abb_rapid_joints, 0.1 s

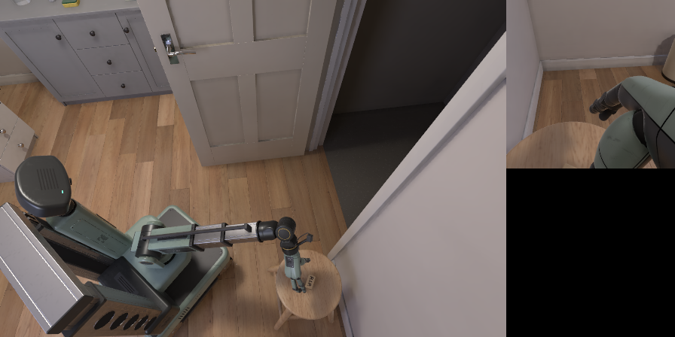R joints 53 111 118 118 -41 -92 108, 351 -620 598, 22 -46 -86, -93 -36 -4, 96, tips 15 -12 123, 24 106 124, 6 106 125, -10 40 66. Torso joints 32. Camera 100 -618 1764, 38 35 -86, 63 -78 -4
MoveAbsJ [53.2,111.1,118.0,118.3,-41.2,-92.2,107.6], vmax, fine, tool0;
g_MoveTo 96.0;
Set_thumb [14.9,-12.5,122.9];
Set_index [24.0,105.6,124.4];
Set_middle [6.4,105.9,125.4];
Set_ring [-9.7,40.1,65.9];
Set_torso [31.6];

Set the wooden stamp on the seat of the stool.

Stop;
